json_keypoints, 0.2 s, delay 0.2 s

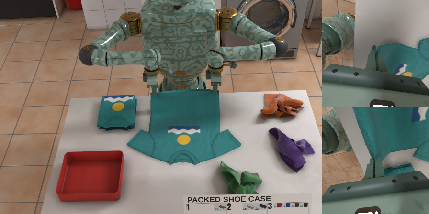R 415 -123 98, 3 0 -100, 100 0 3, 3. L 412 167 99, 2 -1 -100, 100 0 2, 5. Base. Camera 1873 60 1455, -70 -8 -71, -3 100 -8
{"right": {"points": [410.7, -123.7, 218.2, 403.1, -123.1, 97.8, 426.3, -123.2, 98.6]}, "left": {"points": [409.2, 167.8, 218.8, 424.7, 166.5, 99.1, 399.3, 166.5, 98.5]}, "base": [0.0, 0.0, 0.000]}

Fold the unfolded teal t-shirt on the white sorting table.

{"right": {"points": [437.2, -110.8, 271.0, 435.8, -110.5, 150.6, 456.4, -110.6, 152.1]}, "left": {"points": [435.7, 179.4, 271.5, 457.6, 178.2, 152.8, 430.6, 178.3, 150.9]}, "base": [0.0, 0.2, 0.000]}
